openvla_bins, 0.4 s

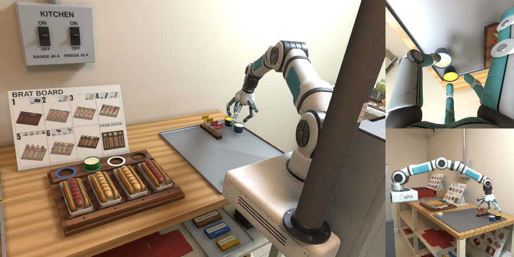R 234 -66 1515, -21 78 58, -71 -53 46, 68, tips 0 -42 147, 113 -36 129, 25 34 147, -25 35 147, -113 -36 129. Base. Camera 688, 9 -89 -44

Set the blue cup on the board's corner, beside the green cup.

138 138 142 128 130 129 111 128 128 128 128 128 128 128 128 128 128 128 128 128 128 128 128 128 128
